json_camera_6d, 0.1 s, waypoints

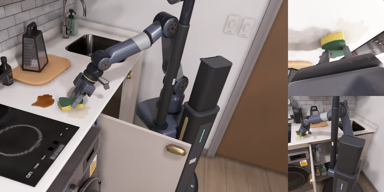R -309 24 1053, -60 77 23, 44 55 -71, 40. Camera 1123, 15 -83 -54
{"arm": {"position": [-0.309, 0.024, 1.053], "rotation": [0.674, 0.326, 0.662, 0.436, 0.548, -0.714], "gripper": 0.040}}

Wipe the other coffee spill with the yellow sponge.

{"arm": {"position": [-0.289, 0.051, 1.020], "rotation": [0.675, 0.324, 0.662, 0.433, 0.553, -0.712], "gripper": 0.037}}
